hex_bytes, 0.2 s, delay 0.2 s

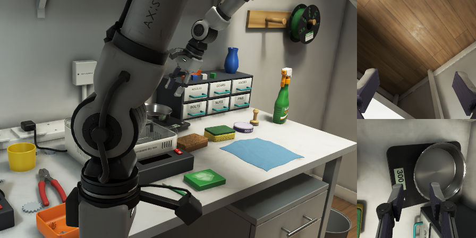R 8 317 1291, -39 92 7, -67 -34 66, 36. L -62 353 389, 0 100 0, -8 0 -100, 96. Camera 477, 2 31 95, 100 -7 0

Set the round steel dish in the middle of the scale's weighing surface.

8008008008008008009FF800800800800800800000
